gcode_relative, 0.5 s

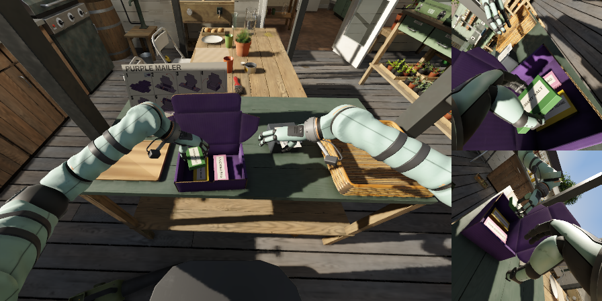R 478 -149 171, 29 21 -93, 14 95 26, 64, tips 13 1 104, 18 77 105, 4 78 105. L 480 104 115, 0 0 -100, -27 96 0, 50, tips 13 -8 104, 18 -71 105, 4 -71 106. Base. Head 0 45. Camera 131 0 578, 63 0 -78, 0 -100 0

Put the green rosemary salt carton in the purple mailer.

T1 G91 G1 X0.2 Y-0.8 Z-0.2 A0.0 B0.0 C0.0 S63.6
T2 G91 G1 X11.1 Y-44.6 Z-8.2 A-0.1 B-0.1 C-10.3 S35.2
T2 M100 (thumb) -1.5 -0.6 -0.3
T2 M100 (middle) 0.0 1.2 0.1
